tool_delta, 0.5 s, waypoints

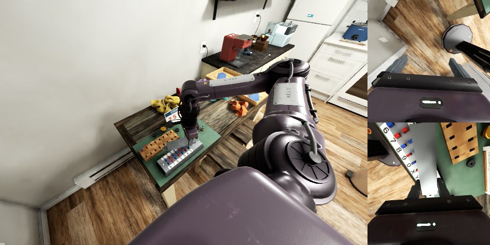R 25 559 383, 0 100 0, -32 0 95, 41. L -481 294 45, 0 100 0, 99 0 -11, 110. Base. Head -42 48. Camera 661, 0 74 67, 100 0 0

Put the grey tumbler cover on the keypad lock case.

R531482502500500460490 L500500500500500500500 B500500500
